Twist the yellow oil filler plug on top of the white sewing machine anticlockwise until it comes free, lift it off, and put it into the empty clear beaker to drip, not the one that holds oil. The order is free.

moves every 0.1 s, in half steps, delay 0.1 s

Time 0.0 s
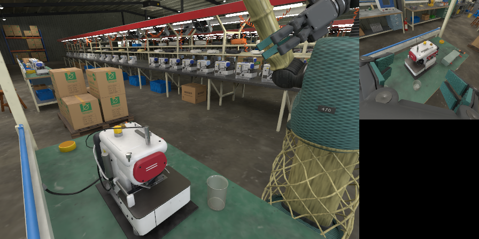C522 R558506378418558503514515598112e571434485

hold
R493500501496500498500
R478500501488498497500
R456502504474496490500
R437504508457492478500
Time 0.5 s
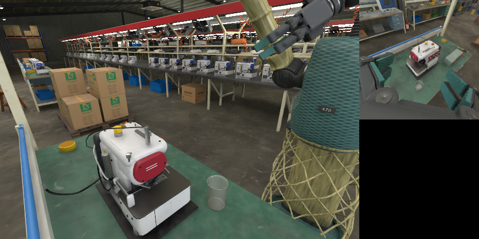C522 R556506378419558500514519597112e569435487

R422506512449492467500e421570622
R410506513450496461500e423582623
R405508511454502456500e424596610
R395510508457508456500
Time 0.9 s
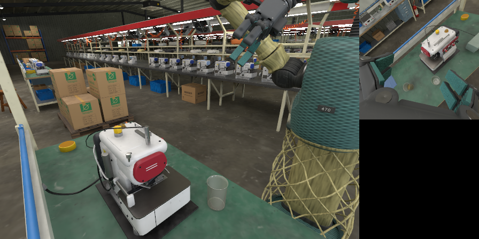C522 R537508380437572473521550584112e553449510

R384512512464516463492
R377514518473526477500
R378516516479536488482
R380518515480540491500
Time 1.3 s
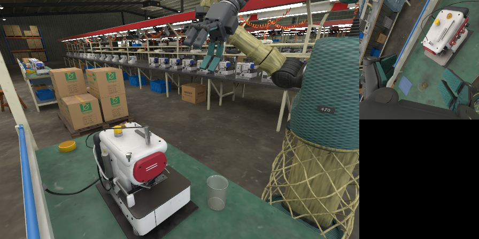C522 R511511384449578463546561565101e542466524

R380524517480542491486
R378528520476546491500
R379534518474548490485
R382538516471550486500
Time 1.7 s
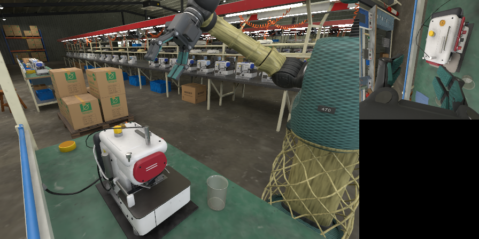C522 R485516387444577468568564535077e538472525

R391544515474554479489
R402546516481554465500
R414548515489554453500
R431550512498552448500
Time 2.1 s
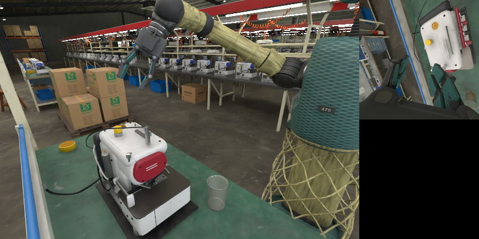C522 R462526391451584477587549494058e533478519

R447548509504548449500
R458546505507544452500e492500404
R467546504507542457497e511472391
R472544503508542464500e525460381
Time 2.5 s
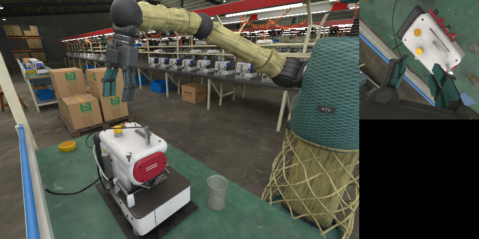C522 R450538393482598492592514462058e529481500

R477542502508540473500e529466381
R484538501506536483500e536466391
R488534501504532491500e537470407
R493522501504524497500e530476430
